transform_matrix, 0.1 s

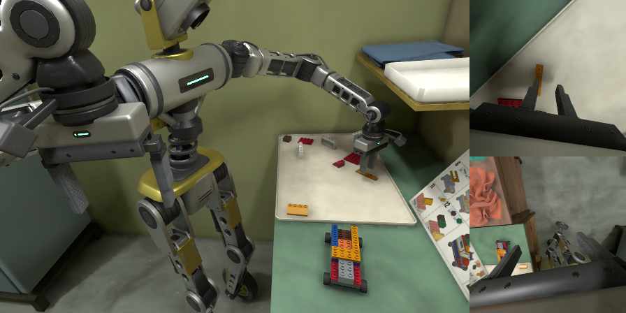R 289 -340 401, 0 0 -100, -81 -59 0, 110. L 444 423 53, 0 0 -100, -41 -91 0, 32. Base. Camera 587 -455 609, -56 66 -51, 80 60 -10
right matrix: 0.585 -0.811 -0.001 0.289 -0.811 -0.585 -0.003 -0.340 0.002 0.003 -1.000 0.401; gripper: 0.110
left matrix: 0.913 -0.408 -0.002 0.444 -0.408 -0.913 0.000 0.423 -0.002 0.001 -1.000 0.053; gripper: 0.032
base: 0.000 0.000 0.000

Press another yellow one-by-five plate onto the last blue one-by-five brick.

right matrix: 0.585 -0.811 -0.001 0.289 -0.811 -0.585 -0.004 -0.340 0.002 0.003 -1.000 0.400
left matrix: 0.945 -0.327 -0.002 0.441 -0.327 -0.945 -0.001 0.446 -0.002 0.001 -1.000 0.050
